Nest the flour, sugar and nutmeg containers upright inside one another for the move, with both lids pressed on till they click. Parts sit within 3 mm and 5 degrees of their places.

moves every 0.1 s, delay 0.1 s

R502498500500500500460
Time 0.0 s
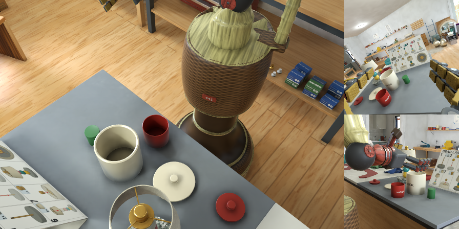C554 R456639459454507412420539545132e531544494

R500501495503499500460
R498505486507498499460
R495511475511497498500
R494515467515496497500
R493517463518495497460
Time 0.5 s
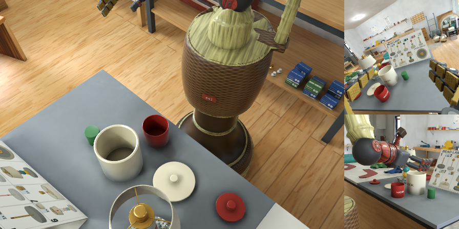C554 R454643452457517411419536546127e533543491

R492517462519495497460
R492517462519495496460
R493517462519495496461
R492516463519495497500
R492516463519495497500
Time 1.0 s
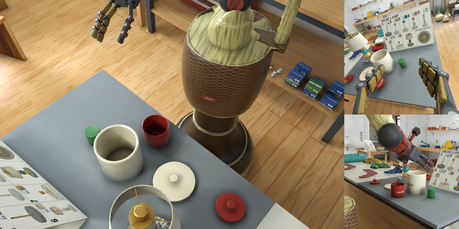C554 R450652433468547418416526548084e537540483

R492517463518494497500
R492517463518494497500
R492518463518495497500
R492516463518495497500
R492516463518495497500
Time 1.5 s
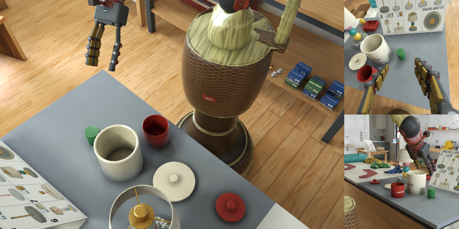C554 R445662414479572434413516546068e533539477

R492516463518494497500
R492516463518494497500
R493516464518495497500
R494515466517495497500
R495515469517494497500
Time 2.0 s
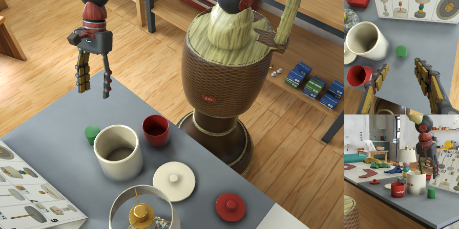C554 R440671395489591459409508541068e519541464

R495515473517494497500
R495515476518495497500
R495517476517495498500
R495521473515495498500
R496524476513496498500
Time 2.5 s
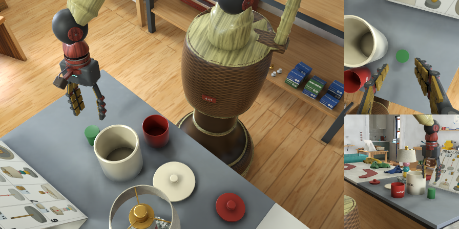C554 R437680382497599487406502533068e507549446

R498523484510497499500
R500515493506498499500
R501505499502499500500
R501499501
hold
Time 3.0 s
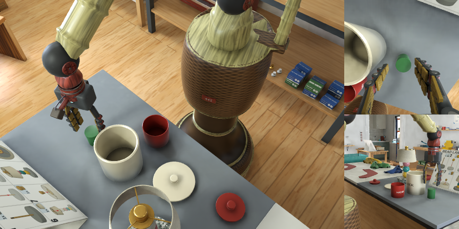C554 R435688376500600500405500530068e499559434

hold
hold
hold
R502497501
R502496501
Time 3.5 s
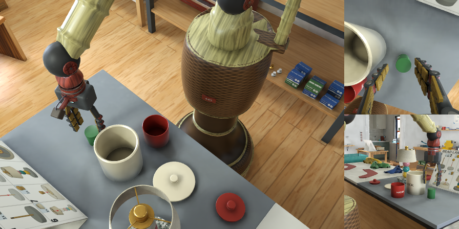C554 R435688376500600500405500530068e499559434

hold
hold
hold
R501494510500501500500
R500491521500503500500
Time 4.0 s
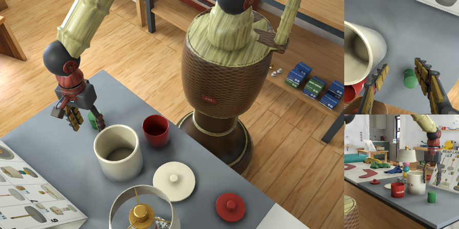C554 R435688376500600500405500530068e500559434

R499491534500504500500
R499496540500505500500
R499503534501505500500
R499508522
R500507509501502500500
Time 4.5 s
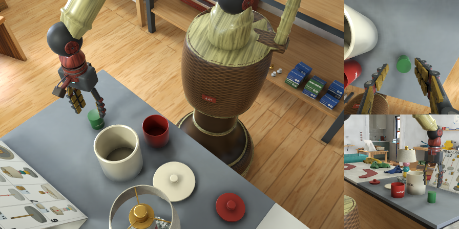C554 R434687391500600500407500537068e501554442

hold
hold
hold
hold
hold
